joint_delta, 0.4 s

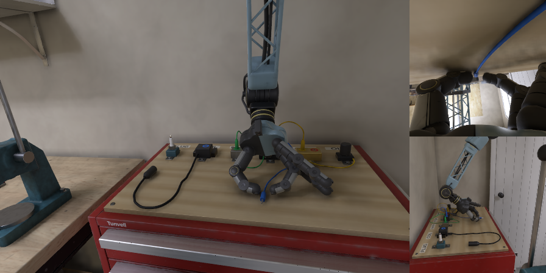R joints 66 80 24 78 133 -80 -77, 330 -494 10, -70 25 -67, -46 -87 15, 19, tips 0 -22 157, 30 125 157, 0 20 160, -30 123 158. Torso joints 866. Camera -116 -314 315, 94 -12 -33, -16 -98 -9

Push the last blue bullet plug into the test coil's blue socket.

R500503499497499503502491t500504500i500500500m500495500r500502498
